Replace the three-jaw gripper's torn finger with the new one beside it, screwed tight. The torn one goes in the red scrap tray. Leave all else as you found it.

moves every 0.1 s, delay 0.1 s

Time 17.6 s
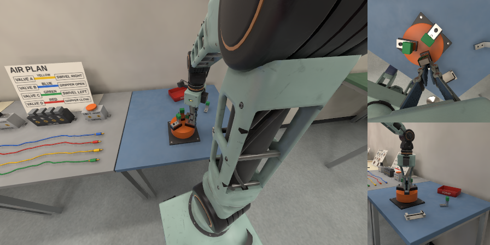C548 R511615351500600500534500594008e518504274

R500500500500450500500
R500500501500469500500
R500500501500493500515
R500500501500521500505
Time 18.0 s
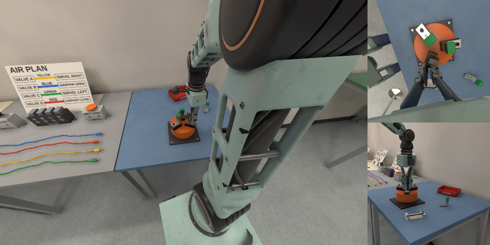C548 R511615351500600500478500598009e519504274

R501500501500544500500
R501500500500554500500e496500500
R500500500500555500500
R499501499500556500500
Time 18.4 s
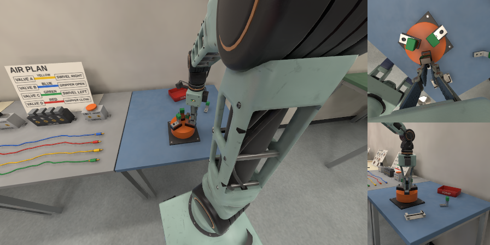C548 R511615351500600500539500592013e518504274

R501501500500552500500
R500500500500531500500
R499500500500510500500
hold
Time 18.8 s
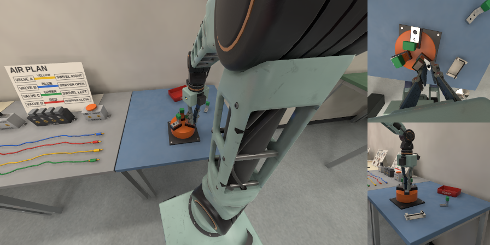C548 R511615351500600500585500553013e517504274

R500500500
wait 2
R500500500500496500487
R500500500500477500500
R500500500500456500500
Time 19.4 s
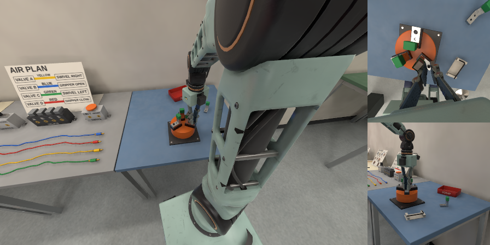C548 R511615351500600500576500565010e517504274

R500500500500447500500
R500500500500445500500
R500500500500446500500
R500500500500449500500
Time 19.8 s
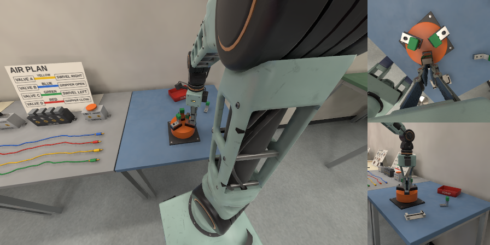C548 R511615351500600500515501599009e518504274

R500500501500468500500
R500500501500492500514
R500500501500521500505
R500500500500544500500
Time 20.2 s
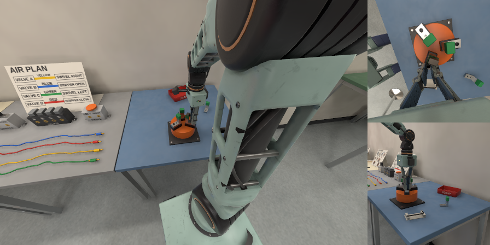C548 R511615351500600499491501600018e518504275

R500500500500553500500
R500500500500555500500
R500500500500554500500
R500500500500550500500
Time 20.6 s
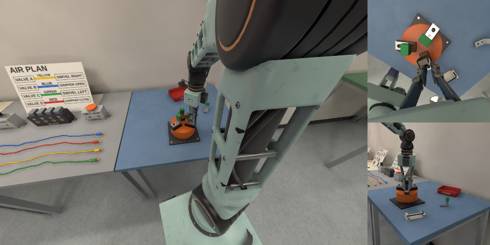C548 R511615351500600500559500581014e518504275

R500500500500531500500
R500500500500507500486
R500500500500479500500
R500500500500456500500
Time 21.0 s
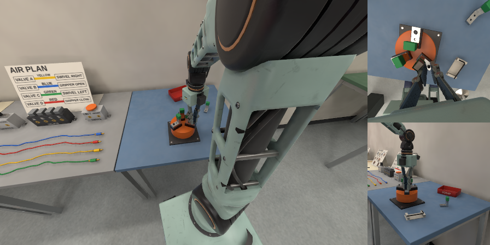C548 R511615351500600500576500565009e518504274

R500500500500446500500
R500500500500445500500
R501500500500445500500
R501500500500450500500
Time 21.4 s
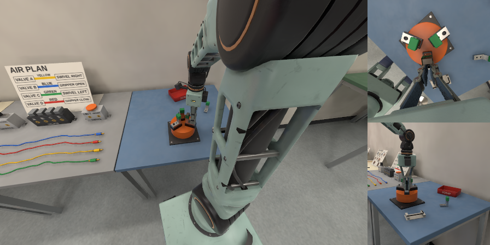C548 R511615351500600500504500600009e518504274

R501500501500469500500
R501500501500492500514
R501500501500521499505
R501500501500544499500
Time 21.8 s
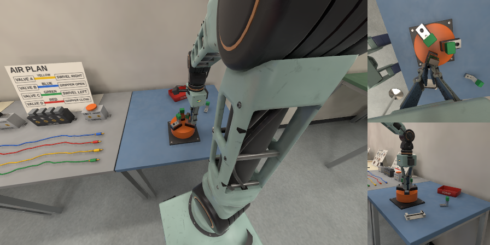C548 R511615351500600499483501598011e518504275

R500500500500553500500
R500500500501555500500
R500500500501556500500
R500500500500552500500
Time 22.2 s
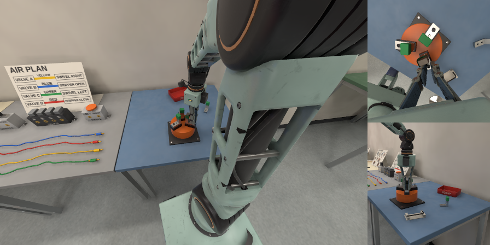C548 R512615351500600500558500581014e518504274

R500500500500531500500
R499500500500507500486
R500500499500478500500
R500500500500456500500
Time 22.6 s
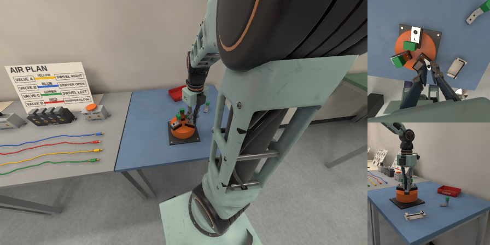C548 R511615351501600500581500559010e518504274

R500500500499447500500
R500500500499445500500
R500500500500445500500
R501500500500449500500
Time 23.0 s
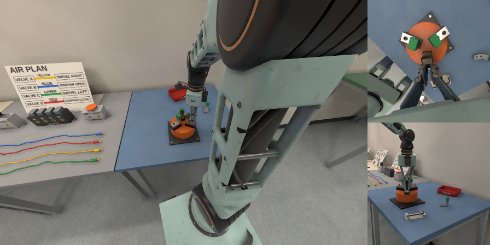C548 R511615351500600499504501600008e518504274

R501500501500469500500
R501500501500493500514
R500500501500522500505
R500500501500544500500
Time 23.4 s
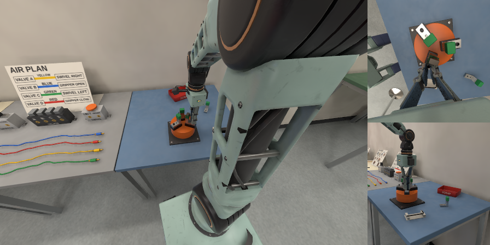C548 R511615351500600499490501600014e518504275

R500500500500554500500
R500500500501555500500
R500500500500555500500
R500500499500551500500
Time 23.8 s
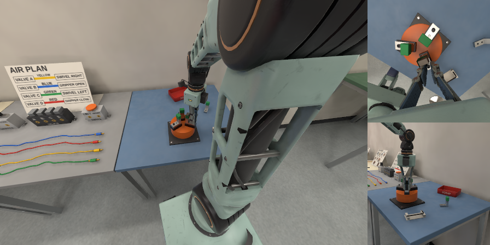C548 R511615351500600500567500574013e518504275

R500500500500531500500
R500500500500508500487
R500500500500478500500
R500500500500456500500
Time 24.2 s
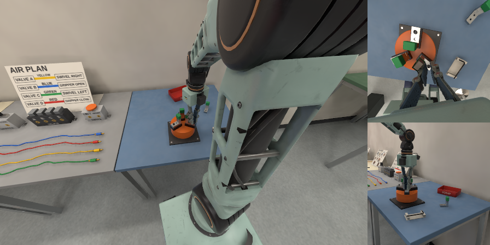C548 R511615351500600500581500559010e518504275

R500500500500447500500
R500500500500446500500
R500500500500445500500
R500500501500448500500
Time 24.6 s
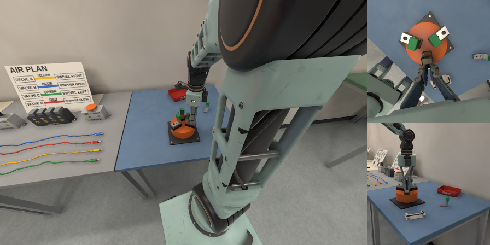C548 R511615351500600500515500599008e518504274

R500500501500468500500
R500500501500493500514
R500500501500522500505
R500500500500544500500
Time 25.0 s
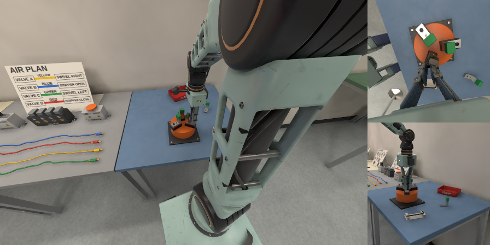C548 R511615351500600500483500598014e518504274

R500500500500553500500
R500500500500555500500
R500500500500555500500
R500500500500551500500
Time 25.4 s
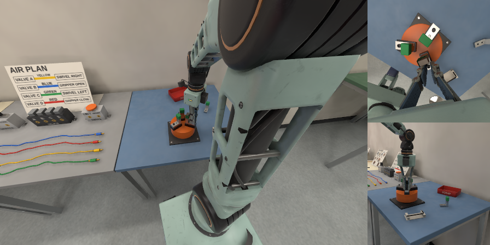C548 R511615351500600500566500575013e518504274

R500500500500532500500
R500500500500507500487
R500500500500479500500
R500500500500456500500
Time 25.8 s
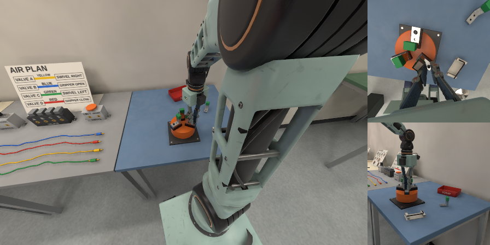C548 R511615351500600500576500565013e518504274

R500500500500447500500
R500500500500446500500
R500500500500445500500
R501500500500448500500
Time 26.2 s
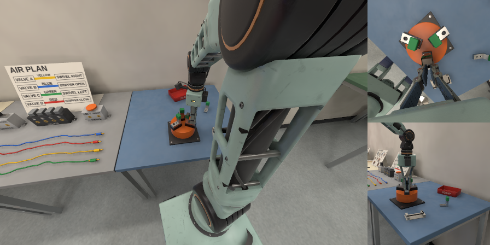C548 R511615351500600500515500599009e519504275

R501500501500468500500
R501500501500493500505
R501500501500522499500
R500500500500544499500e496500499
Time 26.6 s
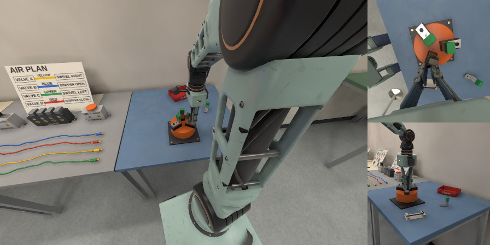C548 R512615351500600499482500598014e519504275

R499500500500554500500
R499500500500556500500
R501500500500554500500
R500500500501550500500
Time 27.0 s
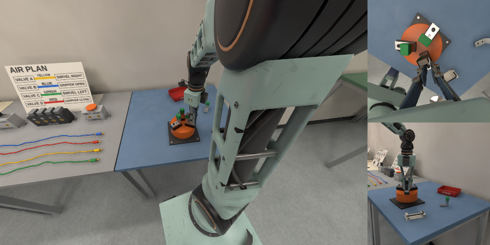C548 R512615351500600499559500581014e517504275

R500500500500531500500
R500500500500511500500
hold
hold
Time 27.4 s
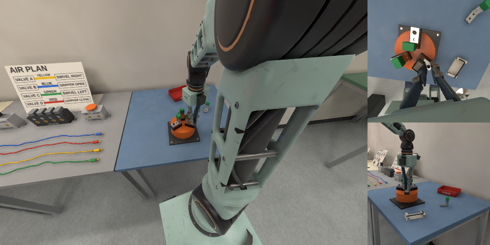C548 R511615351500600500585500553014e517504274

hold
R500500500500496500486
R500500500500477500500
R500500500500456500500
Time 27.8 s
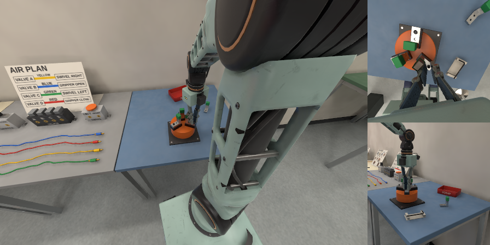C548 R511615351500600500581500559012e518504274

R500500500500447500500
R500500500500445500500
R500500500500446500500
R500500501500450500500
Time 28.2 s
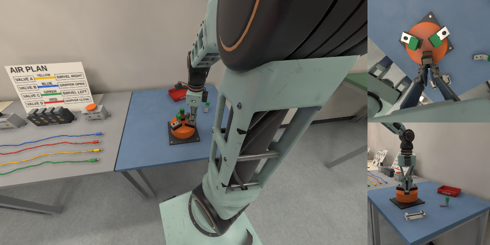C548 R511615351500600500504500600008e518504274

R500500501500469500500
R500500501500492500514
R500500501500521500505
R500500501500544500500
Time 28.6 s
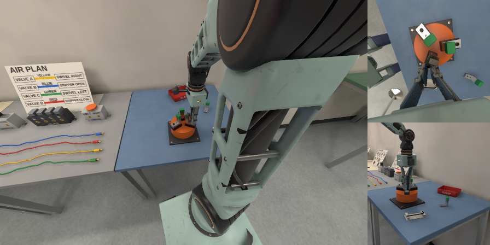C548 R511615351500600500483500598013e518504274

R500500500500553500500
R500500500500556500500
R500500500500555500500
R500500500500550500500
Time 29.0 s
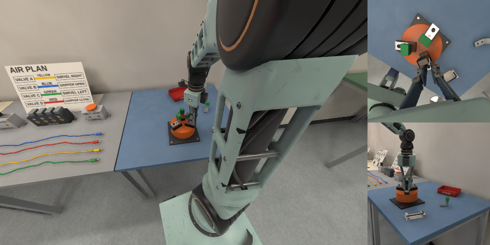C548 R511615351500600500567500575014e518504274

R500500500500531500500
R500500500500507500486
R500500499500479500500
R500500499500456500500
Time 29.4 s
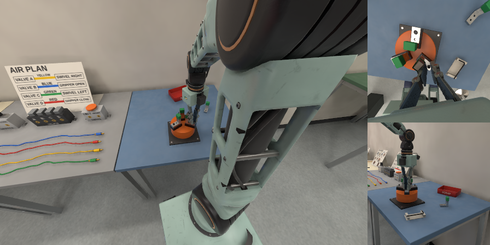C548 R511615351500600500576500565009e518504274

R500500500500447500500
R501500500499445500500
R501500500500446500500
R501500500500449500500
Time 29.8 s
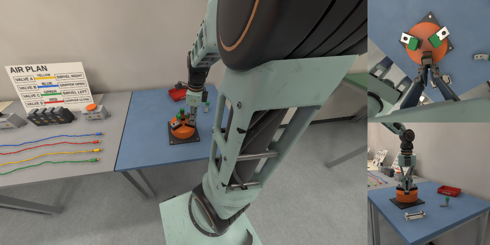C548 R511615351500600499515501599009e518504274

R501500501500469499500
R501500501500493499515
R501500501500521500505
R500500501500544500500
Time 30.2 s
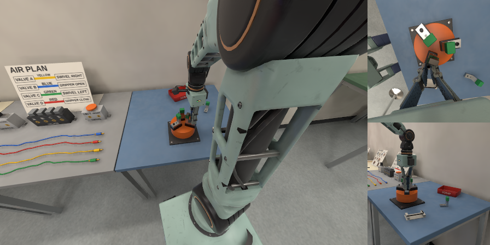C548 R511615351500600499483501599014e518504274

R500500500500553500500
R500500500500555500500
R500500500500555500500
R499500500500550500500
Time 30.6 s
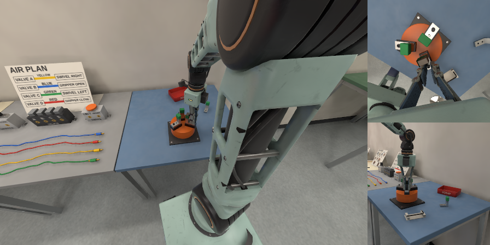C548 R512615351500600499558501581014e518504275

R500500500500532500500
R500500500500508500486
R500500500500479500500
R500500500500456500500
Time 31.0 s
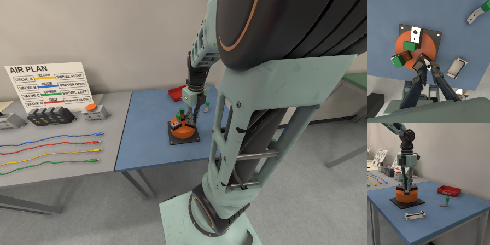C548 R511615351500600499576500564010e518504275

R500500500500446500500
R500500500500445500500
R501500500500446500500
R501500500500448500500
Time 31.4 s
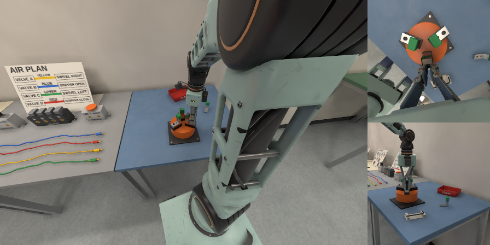C548 R511615351500600499515501599008e518504275

R501500501500468500500
R501500501500493500514
R501500501500522500505
R501500501500545500500
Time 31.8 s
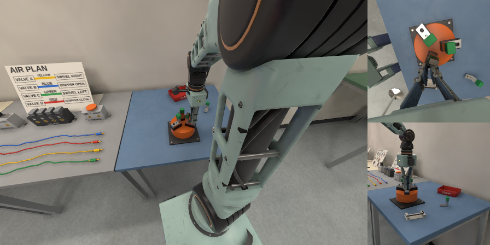C548 R511615351500600499483501598011e518504275

R499500500500553500500
R499500500500555500500
R500500500500555500500
R500500500500551500500
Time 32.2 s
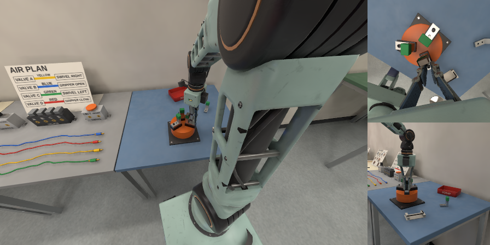C548 R511615351500600500559500581014e518504275

R500500500500531500500
R500500500500507500486
R500500500500479500500
R500500500500456500500
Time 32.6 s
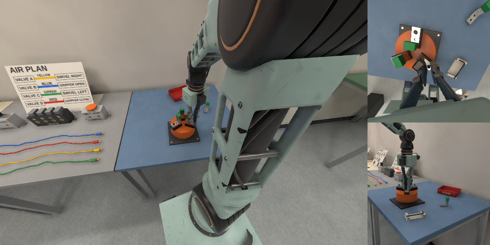C548 R511615351500600500576500565009e518504275

R500500500500446500500
R500500500500446500500
R501500500500445500500
R501500500500449500500
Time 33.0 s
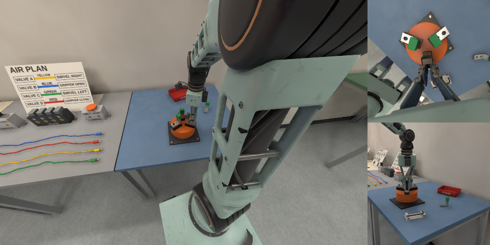C548 R511615351500600500514501599008e518504275

R501500501500469500500
R501500501500493499514
R501500501500521499505
R500500501500544500500
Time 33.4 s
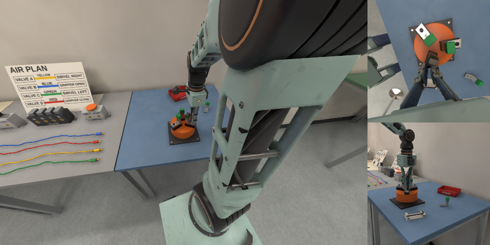C548 R511615351500600500483501598013e518504275

R500500500500554500500
R500500500500554500500
R500500500500554500500e496500499
R500500500500551500500
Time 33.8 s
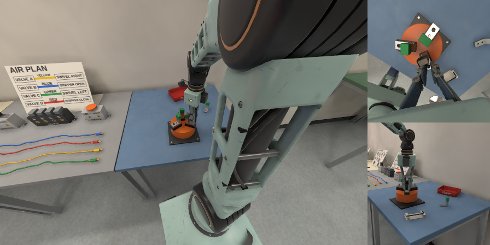C548 R512615351500600499558500582013e518504275

R499500500500532500500
R501500500500508500487
R500500500500479500500
R499500500500456500500
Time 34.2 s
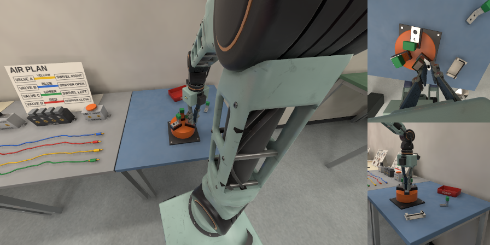C548 R511615351500600499576500565010e517504275

R500500500500446500500
R500500500500446500500
R500500500500445500500
R500500500500450500500
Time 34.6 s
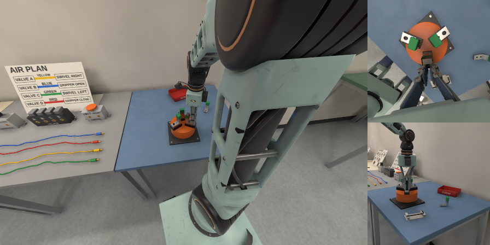C548 R511615351500600499514501599008e518504275

R500500501500469500500
R500500501500493500514
R500500501500522500505
R500500501500544500500
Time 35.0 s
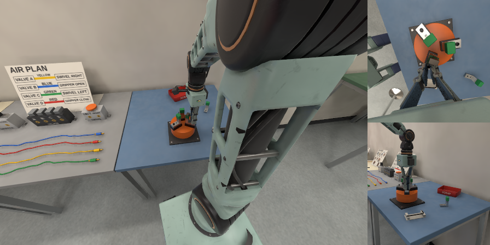C548 R511615351500600500482501598012e518504275

R500500500500554500500
R500500500500555500500
R500500500500555500500
R500500500500551500500
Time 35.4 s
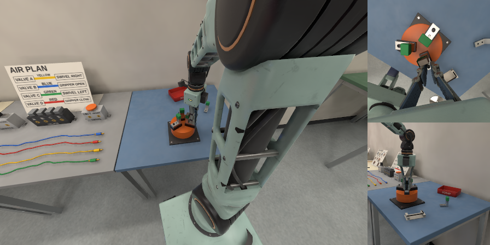C548 R511615351500600499559500581013e518504275

R500500499500531500500
R500500499500511500500
R500500500
hold
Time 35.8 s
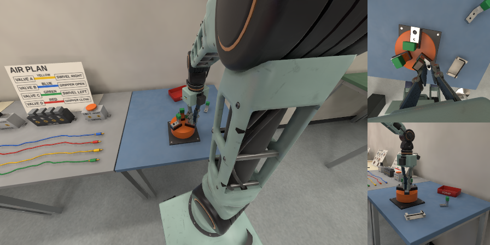C548 R511615351500600499585500553013e518504274

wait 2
R500500500500496500487
R500500500500477500500
R500500500500456500500
R500500500500448500500
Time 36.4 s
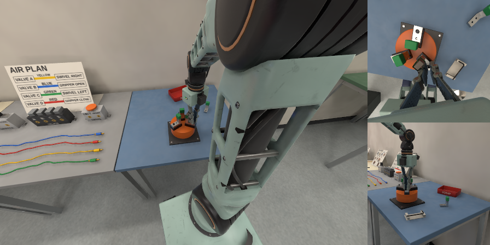C548 R511615351500600499575500566009e518504275

R500500500500446500500
R500500500500444500500
R500500500500449500500
R500500501500468500500
